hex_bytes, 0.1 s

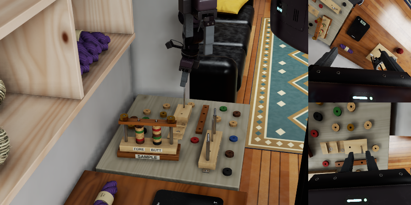R 89 856 1627, -17 98 4, 25 0 97, 30. L 91 427 1025, 0 100 0, 30 0 -95, 110. Base. Camera 1014, -2 50 86, 100 4 0

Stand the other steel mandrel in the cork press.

8078047FE800800800BAB7FA804803800800800000800800800
